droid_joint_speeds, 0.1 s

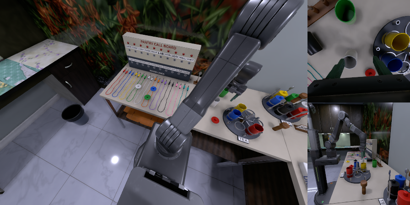R joints 25 43 82 0 55 -2, 505 -285 126, 0 0 -100, -40 -92 0, 76. Torso joints 469. Base. Camera -102 25 699, 53 21 -82, 37 -93 0

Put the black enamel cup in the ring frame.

[-0.42, 0.11, -0.10, 0.01, -0.02, 0.01, 0.31, 0.000, 0.000, 0.000, 0.00]
